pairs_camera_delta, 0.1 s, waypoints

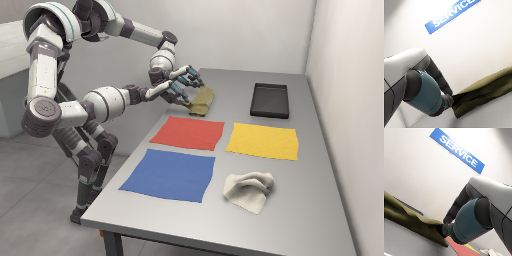R -36 -120 1428, 82 57 3, 50 -70 -50, 0, tips 21 51 152, 25 68 154, 9 56 78. L 40 -229 1646, 82 57 1, -49 71 51, 0, tips 19 -52 151, 25 -69 154, 9 -55 78. Base. Camera 1435, 0 -90 -44

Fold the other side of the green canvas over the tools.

R: position x=-1 y=+3 z=+3 rotation rx=+1.0 ry=-1.6 rz=+3.2 thumb thumb_x=+5 thumb_y=+29 thumb_z=-14 index index_x=+6 index_y=-29 index_z=-15 middle middle_x=+0 middle_y=+0 middle_z=+1 | L: position x=-2 y=+3 z=+2 rotation rx=+0.9 ry=-1.6 rz=+3.2 grip=+1 thumb thumb_x=+6 thumb_y=-27 thumb_z=-13 index index_x=+6 index_y=+30 index_z=-15 middle middle_x=+0 middle_y=+0 middle_z=+0 | base forward=+0 left=+1 turn_left=+0.0
